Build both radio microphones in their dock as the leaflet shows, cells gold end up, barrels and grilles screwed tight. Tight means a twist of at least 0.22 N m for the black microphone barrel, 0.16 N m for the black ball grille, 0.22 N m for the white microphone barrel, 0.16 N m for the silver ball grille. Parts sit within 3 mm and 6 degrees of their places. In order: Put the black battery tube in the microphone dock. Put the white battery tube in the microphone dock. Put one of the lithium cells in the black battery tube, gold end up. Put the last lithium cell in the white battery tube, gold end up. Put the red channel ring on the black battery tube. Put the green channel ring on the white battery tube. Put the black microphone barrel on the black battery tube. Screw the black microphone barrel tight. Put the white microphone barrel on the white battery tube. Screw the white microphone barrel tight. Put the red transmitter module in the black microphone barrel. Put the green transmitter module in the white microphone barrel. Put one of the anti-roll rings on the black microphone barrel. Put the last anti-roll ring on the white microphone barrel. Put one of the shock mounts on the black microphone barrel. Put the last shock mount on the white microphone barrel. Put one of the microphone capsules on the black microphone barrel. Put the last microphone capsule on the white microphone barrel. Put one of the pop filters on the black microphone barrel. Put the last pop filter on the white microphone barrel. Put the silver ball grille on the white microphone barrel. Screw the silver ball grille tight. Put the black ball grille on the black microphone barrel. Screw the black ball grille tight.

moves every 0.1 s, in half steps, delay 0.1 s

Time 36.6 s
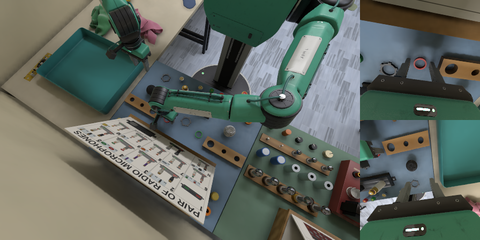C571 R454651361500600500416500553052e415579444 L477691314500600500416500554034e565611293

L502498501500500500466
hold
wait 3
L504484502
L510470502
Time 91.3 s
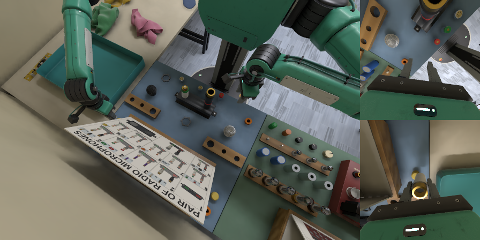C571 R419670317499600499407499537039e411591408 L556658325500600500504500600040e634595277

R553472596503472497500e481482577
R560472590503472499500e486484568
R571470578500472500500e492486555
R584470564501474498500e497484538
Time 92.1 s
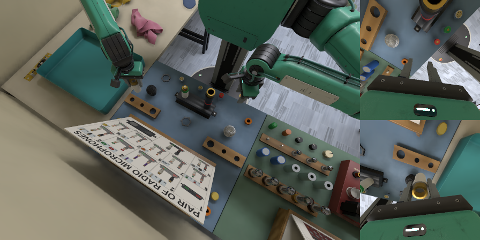C571 R452658343500600500400500498039e409584424 L556658325500600500504500600040e634595277

R609472494500472500500e521472435
R610472492500472500500e526470428
R611472490500472500500e529474426
R609474489501472498500e534476423
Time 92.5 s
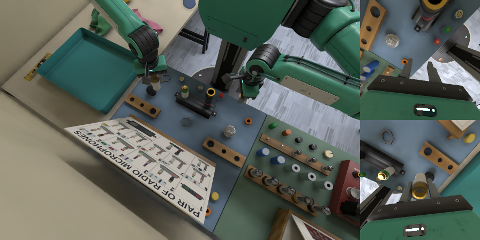C571 R475652342499600500403499477039e414578409 L556658325500600500504500600040e634595277

R610476492501472498500e540478421
R605480492498474499500e543480423
R587488495498480499500e538488436
R562494496499486497500e528496453
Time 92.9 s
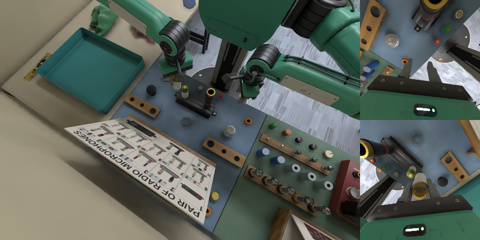C571 R497648340499600500409499459039e423573393 L556658325500600500504500600040e634595277

R538502498501490498500
R517504501500494500500
R506504500
R504502502
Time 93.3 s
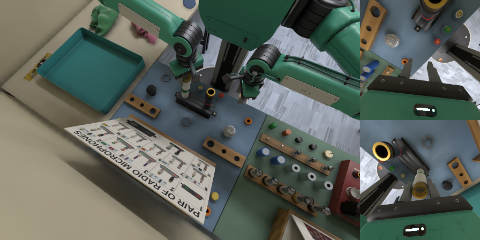C571 R502649339500600500411500455039e426573388 L556658325500600500504500600040e634595277

R501500503
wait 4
R499498502
hold
hold
R496504509
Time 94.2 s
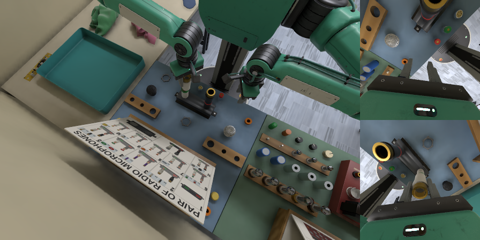C571 R502649339500600500411500455039e426573388 L556658325500600500504500600040e634595277

R493508517
R493508517
R495508513
R497514507
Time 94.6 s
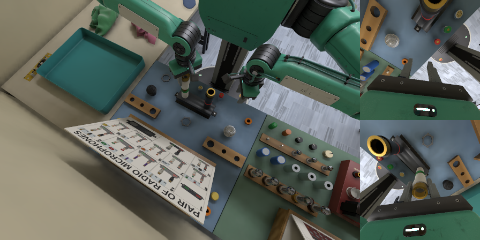C571 R501651342500600500411500455039e424574390 L556658325500600500504500600040e634595277

R501518503500498500500
R501516503
R501510503
R499506502
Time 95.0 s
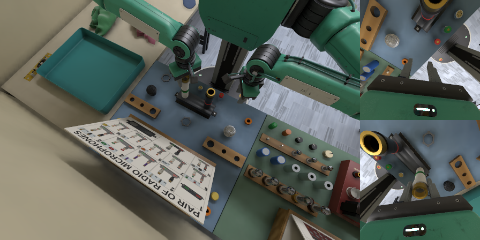C571 R501655342500600500411500454039e424577389 L556658325500600500504500600040e634595277

R499506502
R499506502
R501506503
hold
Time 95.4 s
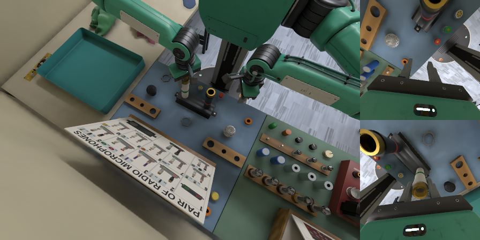C571 R501656342500600500411500454039e424577389 L556658325500600500504500600040e634595277

hold
hold
R499504502500546500500e505490498
R499504502498594499500
R499504502498612499500
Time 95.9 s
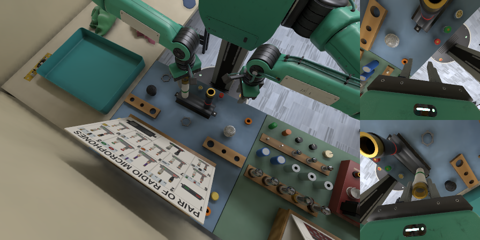C571 R501656342500600500403500475039e425575389 L556658325500600500504500600040e634595277

R500504504498612499500e507484499
R501502503498614499500
R501502503499614497500e509482499
R499502502499614497500
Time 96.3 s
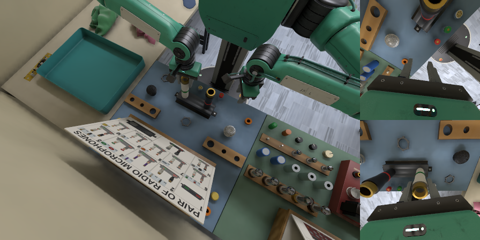C571 R501656342499600499417500555039e426571389 L556658325500600500504500600040e634595277

R499502502499614497500e508482501
R501502503498614499500
R501502503498612499500e512478498
R501502503498612499500
